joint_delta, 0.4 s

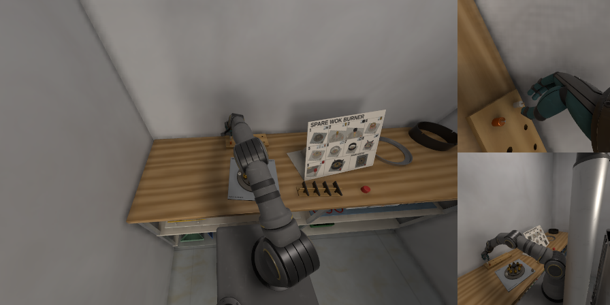R joints -19 59 -21 60 33 23 -32, 703 94 67, 11 -14 -98, 95 31 6, 25, tips 13 20 105, 20 58 106, 5 58 106. Torso joints 525. Base. Camera 17 154 693, 64 -5 -76, -7 -100 0

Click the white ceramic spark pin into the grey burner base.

R502505503501502491497492t500506499i500496500m500496499 B500500500
